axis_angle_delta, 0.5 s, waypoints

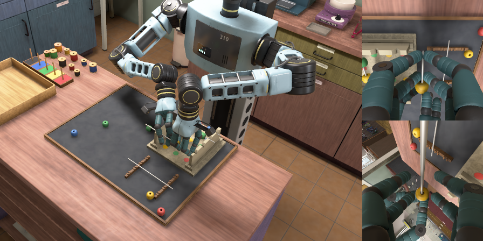R 515 112 135, 56 60 -57, -71 -1 -71, 32, tips 19 -24 131, 19 24 131, -19 21 130, -19 -20 130. L 516 173 143, 0 5 -100, 100 0 0, 0, tips 19 8 131, 19 -7 130, -19 -8 131, -19 8 131. Base. Camera 1174 576 949, -62 -41 -67, -61 79 8

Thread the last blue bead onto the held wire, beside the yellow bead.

right position: -1.8 -8.2 2.6; rotation: -0.86 -0.34 0.38 15.6; gripper: 3.2; thumb: 0.0 0.0 0.0; index: 0.0 0.0 0.0; middle: 0.0 0.3 0.2; ring: 0.0 -0.5 0.1
left position: 0.0 0.0 0.0; rotation: 0.99 -0.10 0.06 0.1; thumb: 0.0 -0.3 -0.1; index: 0.0 0.5 -0.2; middle: 0.0 0.6 -0.3; ring: 0.0 -0.5 -0.2
